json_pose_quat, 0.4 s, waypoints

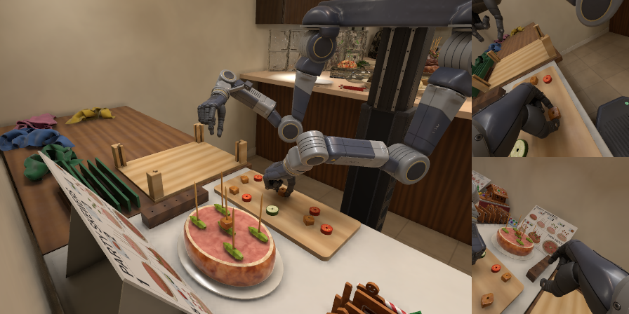R 440 -329 184, 32 38 -87, 84 30 44, 21, tips 15 22 125, 15 72 125, 7 43 74, -10 40 66, -22 39 59. L 361 -101 30, -22 -1 -98, -4 100 0, 11, tips 15 -27 124, 15 -63 126, 7 -43 74, -10 -40 66, -21 -39 60. Base. Camera 965 328 489, -62 -66 -43, -73 68 1
{"right": {"position": [0.440, -0.329, 0.184], "rotation": [0.031, 0.533, 0.807, 0.253], "gripper": 0.021, "thumb": [0.015, 0.022, 0.125], "index": [0.015, 0.072, 0.125], "middle": [0.007, 0.043, 0.074], "ring": [-0.010, 0.040, 0.066], "little": [-0.022, 0.039, 0.059]}, "left": {"position": [0.361, -0.101, 0.030], "rotation": [0.112, 0.020, -0.994, 0.002], "gripper": 0.011, "thumb": [0.015, -0.027, 0.124], "index": [0.015, -0.063, 0.126], "middle": [0.007, -0.043, 0.074], "ring": [-0.010, -0.040, 0.066], "little": [-0.021, -0.039, 0.060]}, "base": [0.000, 0.000, 0.000]}

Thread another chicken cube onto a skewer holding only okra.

{"right": {"index": [0.015, 0.071, 0.125], "middle": [0.006, 0.043, 0.074], "ring": [-0.010, 0.041, 0.066], "little": [-0.021, 0.039, 0.059]}, "left": {"gripper": 0.000, "thumb": [0.015, -0.034, 0.123], "index": [0.016, -0.057, 0.124], "middle": [0.007, -0.043, 0.069], "ring": [-0.010, -0.040, 0.061], "little": [-0.020, -0.040, 0.055]}}
